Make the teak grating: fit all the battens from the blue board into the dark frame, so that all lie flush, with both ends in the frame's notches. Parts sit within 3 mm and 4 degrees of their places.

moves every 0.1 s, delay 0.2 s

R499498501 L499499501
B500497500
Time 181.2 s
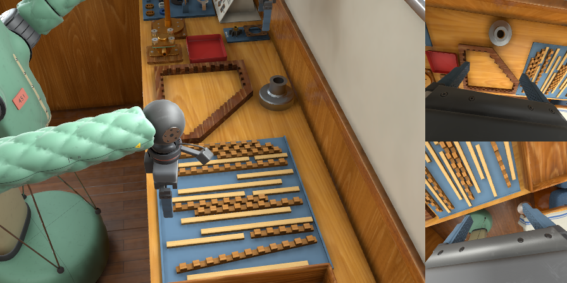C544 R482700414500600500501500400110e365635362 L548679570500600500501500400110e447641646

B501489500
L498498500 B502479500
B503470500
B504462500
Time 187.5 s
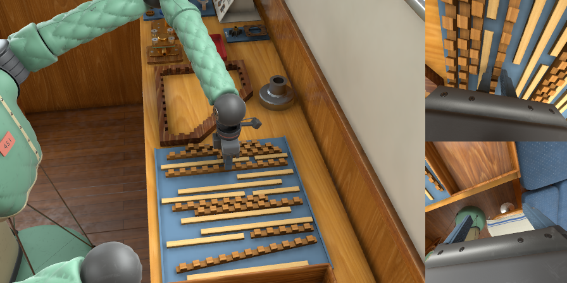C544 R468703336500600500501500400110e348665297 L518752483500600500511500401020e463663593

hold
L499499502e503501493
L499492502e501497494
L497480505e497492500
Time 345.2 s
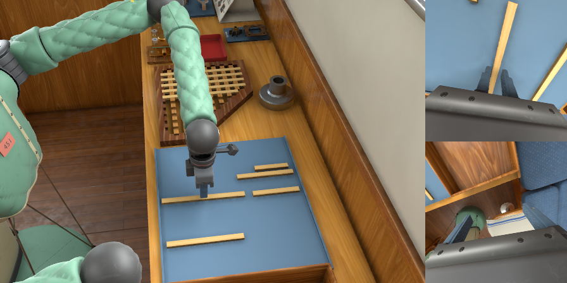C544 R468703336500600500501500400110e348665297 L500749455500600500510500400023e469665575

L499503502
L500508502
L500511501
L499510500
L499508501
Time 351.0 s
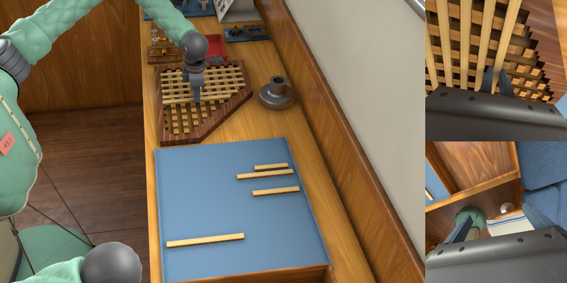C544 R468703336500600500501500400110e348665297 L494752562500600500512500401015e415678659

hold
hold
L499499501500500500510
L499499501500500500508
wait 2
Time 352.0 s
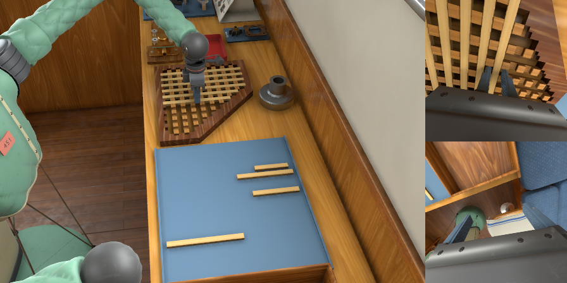C544 R468703336500600500501500400110e348665297 L494750561500600500512500401023e415677659

L502486467e526486479
L503490458e532487474
L504493451e537489469
L503496450e538491466
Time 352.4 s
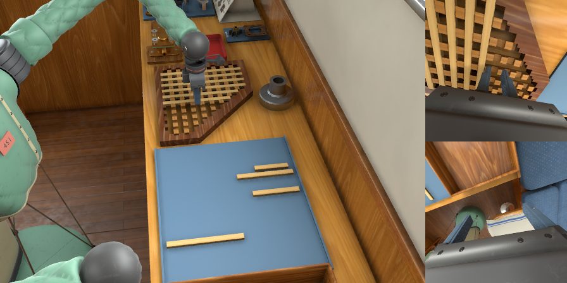C544 R468703336500600500501500400110e348665297 L495744547500600500512500401023e424671651

L503497449e538492464
L503498449e537494462
L503499449e536495460
L503499449e535496458
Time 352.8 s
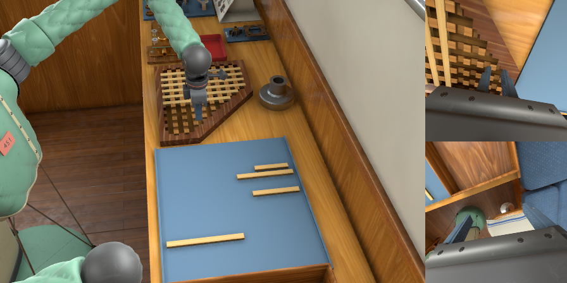C544 R468703336500600500501500400110e349665297 L496743525500600501512501401023e439667635

L504498448e533496458
L503499449e531497456
L503499448e530498454
L504498450e528500454
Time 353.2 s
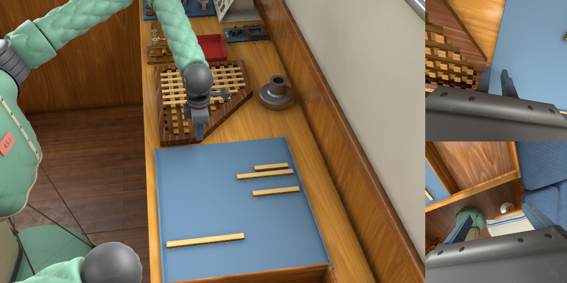C544 R468703336500600500501500400110e348665297 L497743498500600501512501401023e452664617

L504498449e527501452
L503499449e524501452
L503499448e523503450
L503498448e521503449
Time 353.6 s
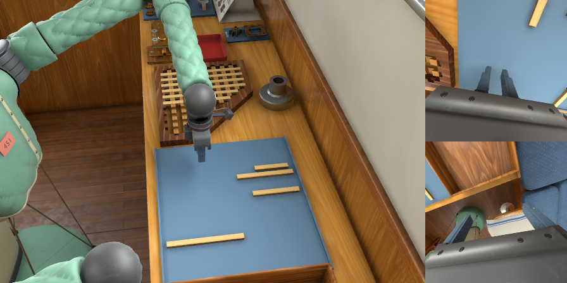C544 R468703336500600500501500400110e348665297 L499743475500600501512501401023e462663597

L504498448e519504448
L504498448e517505448
L503498449e515506447
L503499450e512507448
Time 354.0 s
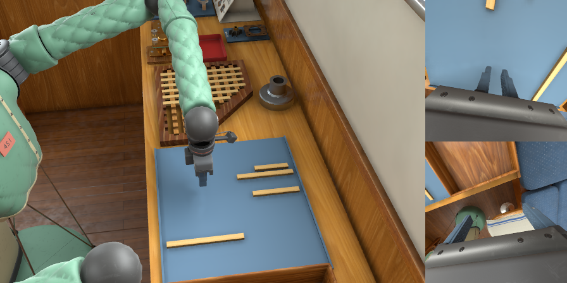C544 R468703336500600500501500400110e348665297 L500743452500600501512501401023e469663575

L503500449e511509446
L503501451e509510448
L503502457e507511452
L502504463e505513458
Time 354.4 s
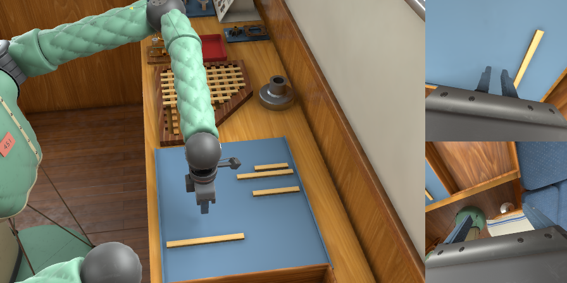C544 R468703336500600500501500400110e348664297 L501744432500600501512501401023e472664553

L502506475e504514469
L500509486e503513479
L500508495e502509487
L499503499
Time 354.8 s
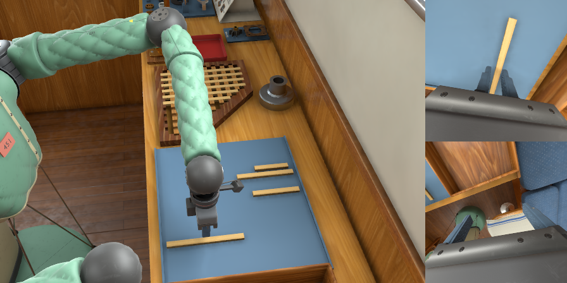C544 R468703336500600500501500400110e348664297 L501748419500600501512501401023e473668541

hold
hold
hold
hold
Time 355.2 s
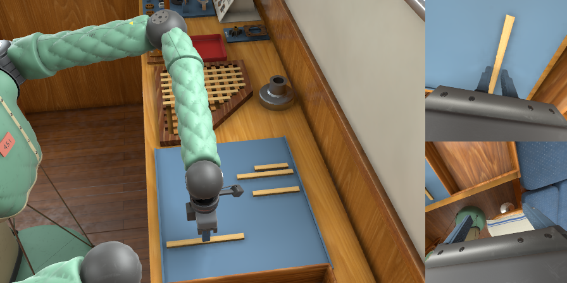C544 R468703336500600500501500400110e348664297 L501748419500600500512500401023e473668540

hold
L500503501
L500508500
L499510500
L499510501
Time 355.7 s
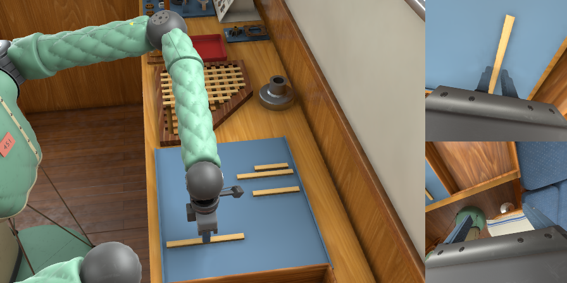C544 R468703336500600500501500400110e348664297 L501751419500600500512500401023e473669540

L499508501
L499504501
L499501501
hold
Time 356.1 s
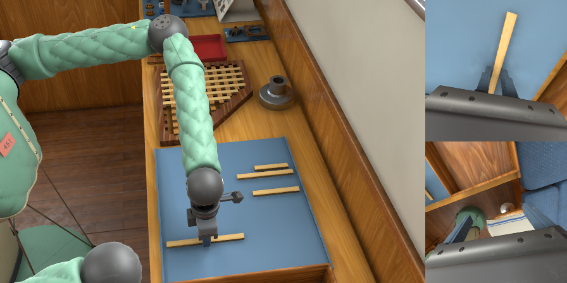C544 R468703336500600500501500400110e348664297 L501754419500600500512500401023e473671540

L499498501499500500477
L499498501
hold
hold
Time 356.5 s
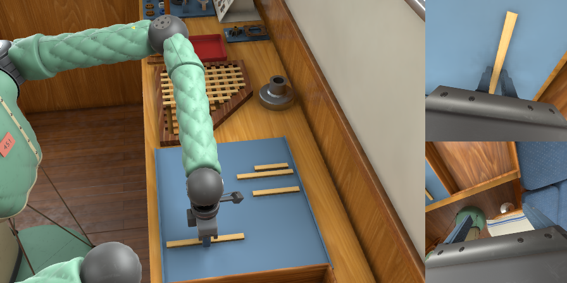C544 R468703336500600500501500400110e348664297 L501755419500600499512499401015e474672540

L499494501
L499486501
L498478506e498492498
L497472515
L496472528
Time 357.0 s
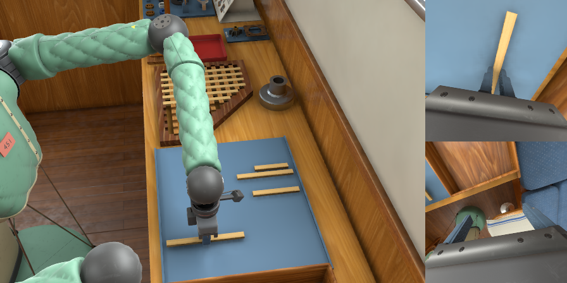C544 R468703336500600500501500400110e348664297 L501751419500600499512499401015e473669542

L495478543e496490535
L493487552
L493492556
L493497555e493501544
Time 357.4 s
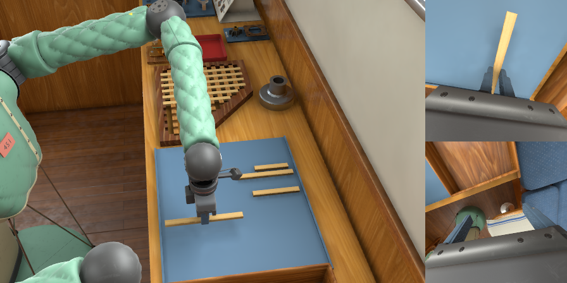C544 R468703336500600500501500400110e348664297 L500741437500600499512499401015e471662559

L493498555e490499544
L492498556e489502545
L492499555e487503545
L493499556e485503544
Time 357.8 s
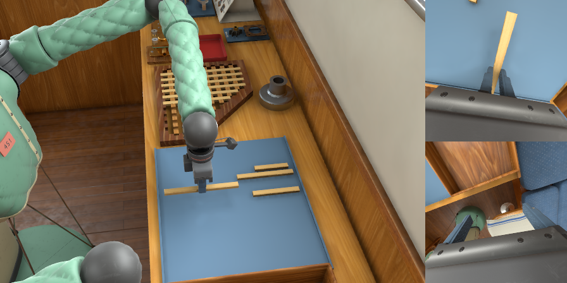C544 R468703336500600500501500400110e348665297 L498740461500600499512499401015e466661582

L493499556e483505544
L493499555e482506542
L493499555e480506542
L493498556e477507543
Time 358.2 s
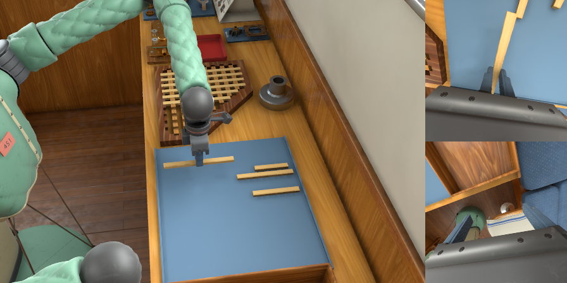C544 R468703336500600500501500400110e348665297 L496741482500600499512499401015e458662605

L493498556e475508542
L493499556e474508539
L493499556e472508538
L493499555e471510537
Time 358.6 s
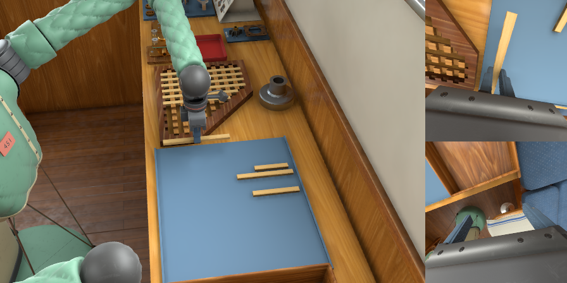C544 R468703336500600500501500400110e348665297 L495741507500600499512499401015e446664626

L493499555e470511535
L493500554e469512534
L493502554e469512531
L494506548501500500500e472512527
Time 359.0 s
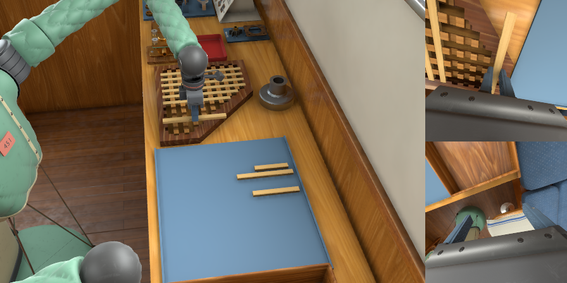C544 R468703336500600500501500400110e348665297 L493741531500600499512499401015e431668644

L495510540e479513519
L496513528e487511512
L497514514
L499511505
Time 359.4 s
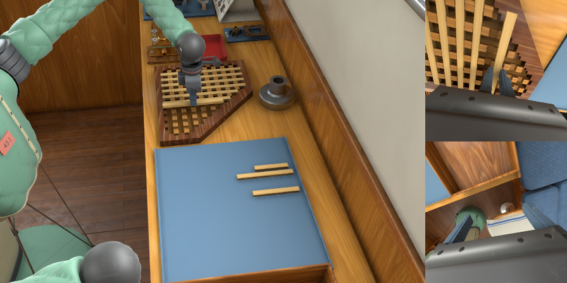C544 R468703336500600500501500400110e348665297 L491745551500600500512500401015e420673655

L499505501
hold
hold
hold
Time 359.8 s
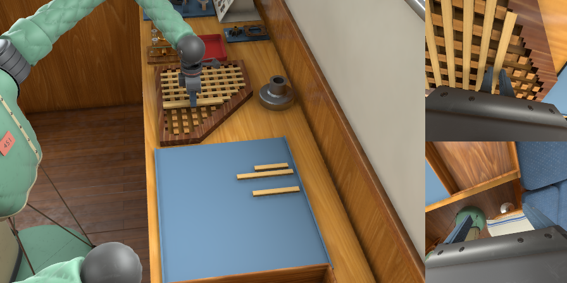C544 R468703336500600500501500400110e349665297 L491749553500600500512500401015e419675656

hold
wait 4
L499501500
L498503500500500501500
L498504501
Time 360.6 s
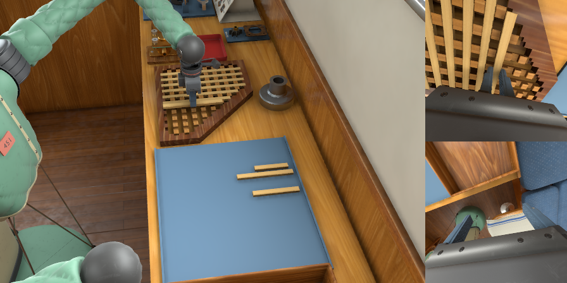C544 R468703336500600500501500400110e348665297 L491749553500600500512500401015e419675656

L499503501499500501500
L500501501
L501500501
L501500501500500499500
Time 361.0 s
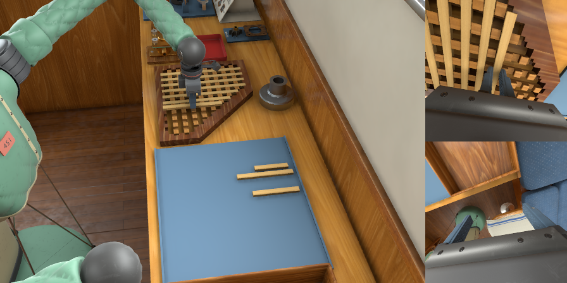C544 R468703336500600500501500400110e348665297 L491750553498600499512500401015e420676656

L501500501
L499500501500500499500
L498501501
L498501501500500499500
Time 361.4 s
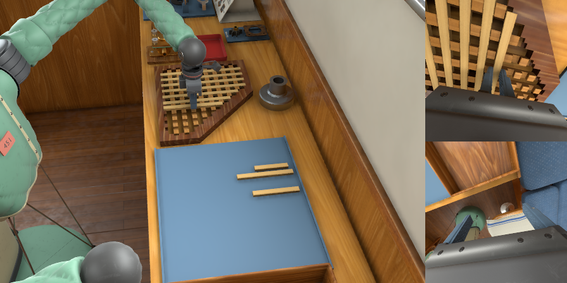C544 R468703336500600500501500400110e349665297 L491751553499600499512500401015e420676656

hold
hold
L499499501500500500510
L499499501500500500508
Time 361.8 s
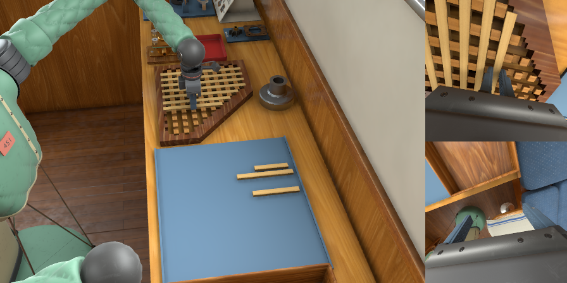C544 R468703336500600500501500400110e348665297 L491752553500600500512500401015e420676656

hold
hold
L500495500
L501488498
L505483491
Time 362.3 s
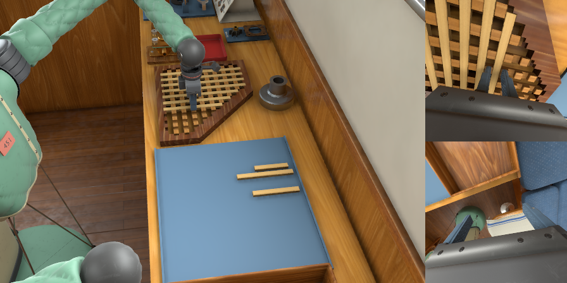C544 R468703336500600500501500400110e348665297 L491751553500600500512500401023e420676656

L512483480e522488481
L519487469e533486471
L524491461
L527494457
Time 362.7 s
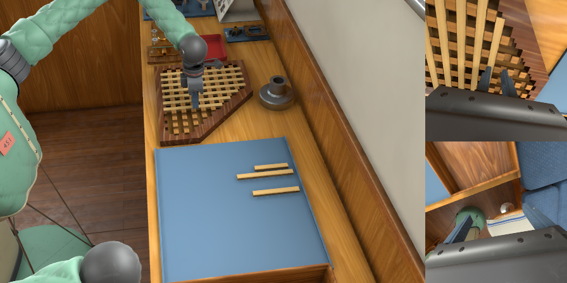C544 R468703336500600500501500400110e348665297 L495745546500600500512500401023e427671648

L528497456
L527498455e540495456
L527497455e538495454
L527498455e537499452
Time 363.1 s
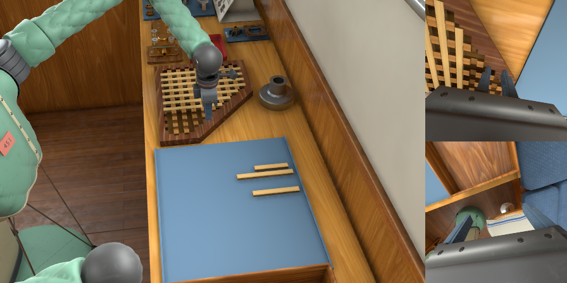C544 R468703336500600500501500400110e349665297 L507744526500600500512500401023e443668631

L527499456e534502453
L528499455e533504451
L528498455e531505449
L528500455e529506448
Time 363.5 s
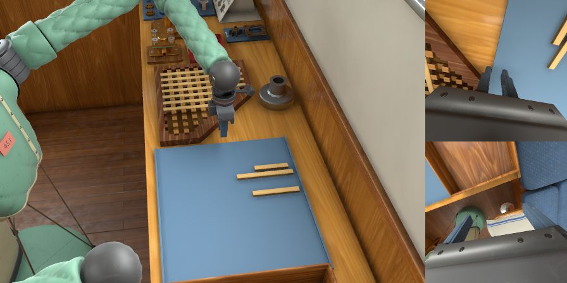C544 R468703336500600500501500400110e348665297 L519743505500600500512500401023e457667611

L527500456e527508448
L524501461e523510452
L520505467e519511457
L514508477
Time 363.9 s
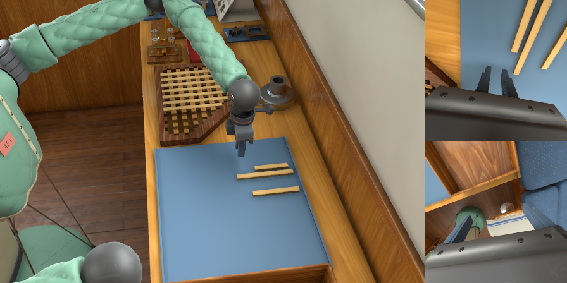C544 R468703336500600500501500400110e348665297 L531744485499600500512500401023e466669590

L508509488
L503507496
L500503499
hold
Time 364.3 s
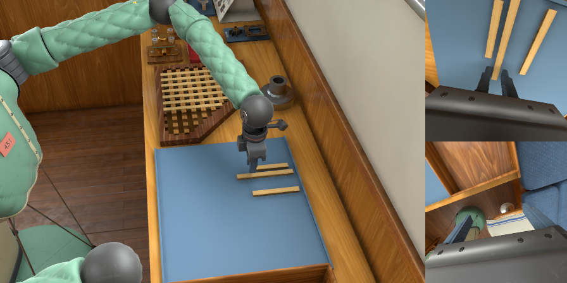C544 R468703336500600500501500400110e348665297 L536748475500600500512500401023e469672582

L499499501
hold
hold
hold
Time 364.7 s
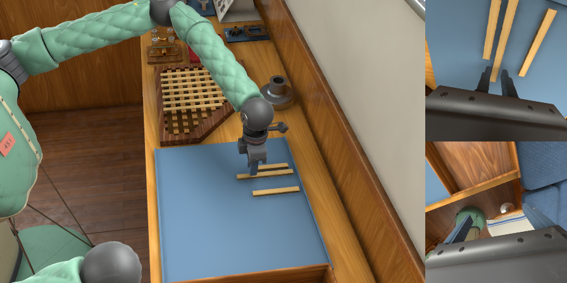C544 R468703336500600500501500400110e348665297 L536749475500600500512500401023e469672582

L499503501
L499508501
L498510501
L499509501
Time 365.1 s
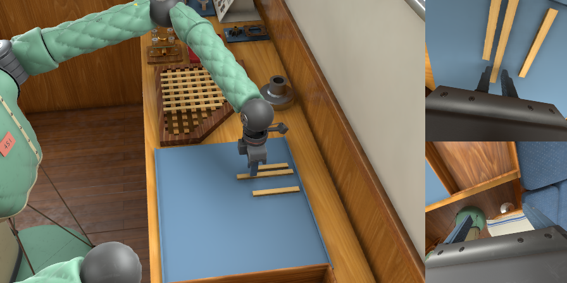C544 R468703336500600500501500400110e348665297 L536751475500600500512500401023e470673582

L499506501
L499504501
hold
hold
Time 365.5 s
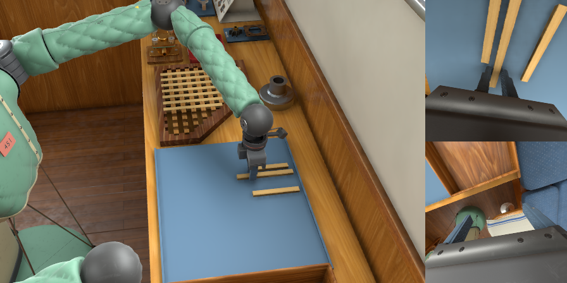C544 R468703336500600500501500400110e348665297 L536754475500600500512500401023e470675582

L499499501500500500477
hold
hold
hold
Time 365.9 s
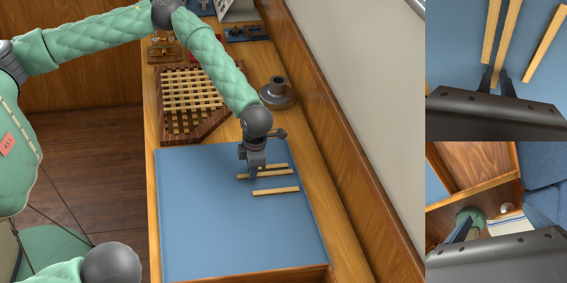C544 R468703336500600500501500400110e348665297 L536755475500600500512500401015e470676582

L499497501
L499491501
L498483502e500494495
L493476506e498489499
L487472512e495489508
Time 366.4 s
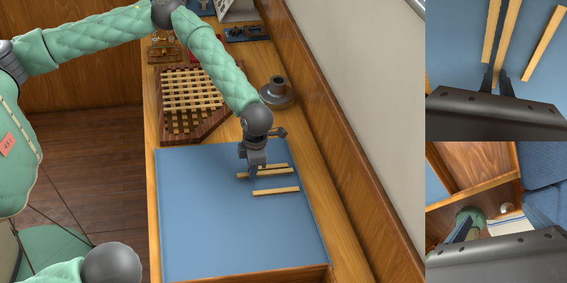C544 R468703336500600500501500400110e348665297 L536752475500600500512500401015e470674582

L478476523e490490521
L471482532e486492531
L466488538e483495537
L464493539e482497537
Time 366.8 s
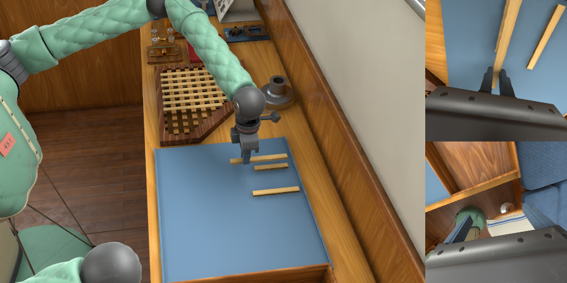C544 R468703336500600500501500400110e348665297 L528742485500600500512500401015e464667594

L463497539e480499538
L463499539e479501537
L463499539e477502538
L463499539e476503536
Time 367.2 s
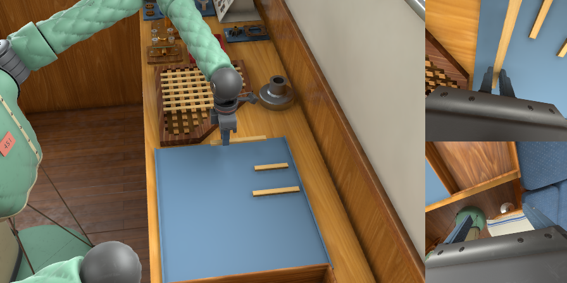C544 R468703336500600500501500400110e348665297 L511740504501600500512499401015e454665613

L463499539e474503536
L463499539e473505535
L464499539e471506535
L464501539e470508533
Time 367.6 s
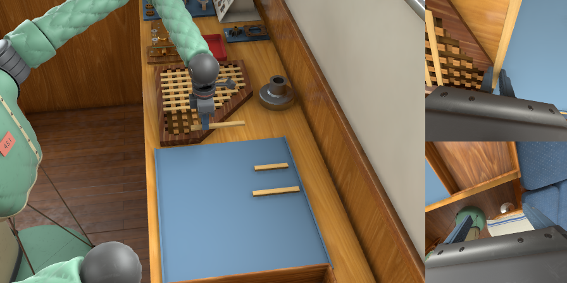C544 R468703336500600500501500400110e348665297 L498740519501600499512499401015e442665632

L465502538e469508531
L466504536
L472508529
L479513522
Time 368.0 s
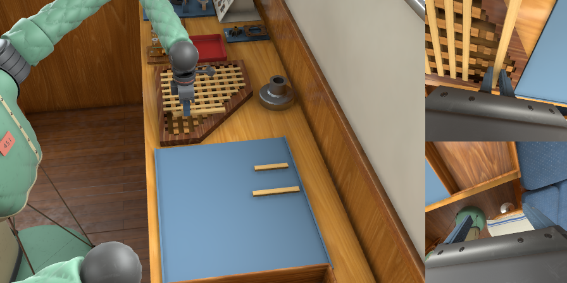C544 R468703336500600500501500400110e348665297 L483742536500600499512499401015e426669648

L488514513
L495513506
L498507502
hold
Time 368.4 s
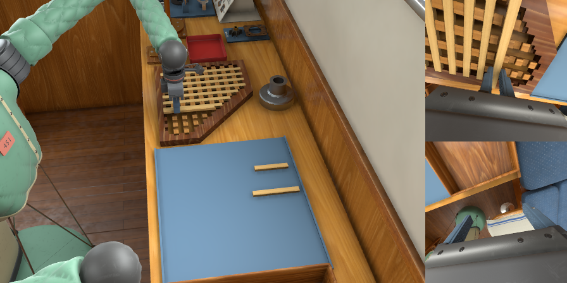C544 R468703336500600500501500400110e349665297 L478748543500600500512500401015e421673654

hold
hold
hold
hold
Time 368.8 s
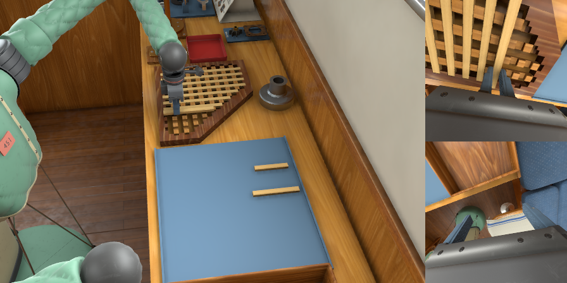C544 R468703336500600500501500400110e349665297 L477748543500600500512500401015e421674654

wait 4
L500502500500500499500
L502505500500500498500
L501504501
L499503501
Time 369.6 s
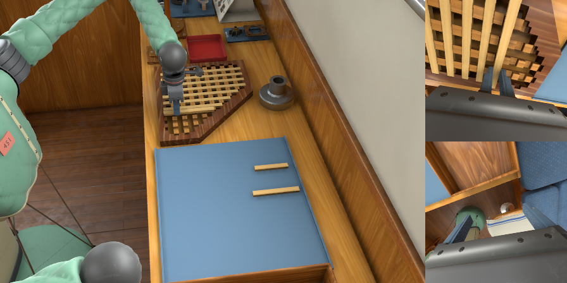C544 R468703336500600500501500400110e349665297 L478750542501600500512500401015e421674654

L498502501e504497496
L497501500e504497496
L496501500500499501500e504502498
L497500500e505503497
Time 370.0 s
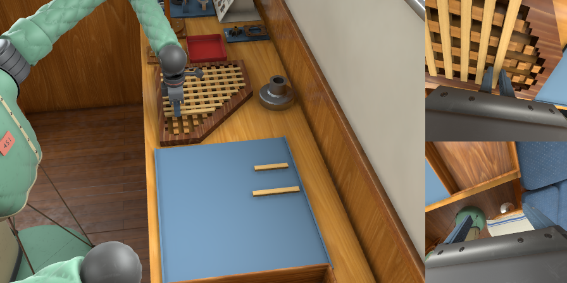C544 R468703336500600500501500400110e349665297 L478751543502600500512500401015e421673654

L499500500
L500501500499500501500
hold
hold
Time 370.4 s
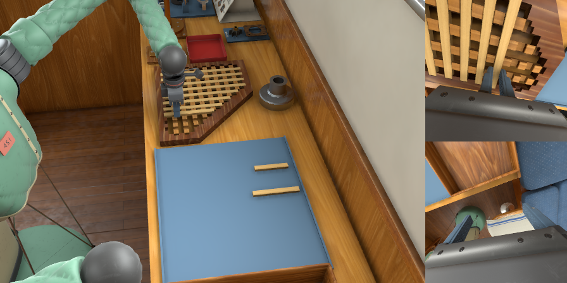C544 R468703336500600500501500400110e349665297 L478751543500600500512500401015e422674654

L499500501
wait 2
L499499500500500500510
L499499500500500500508
hold
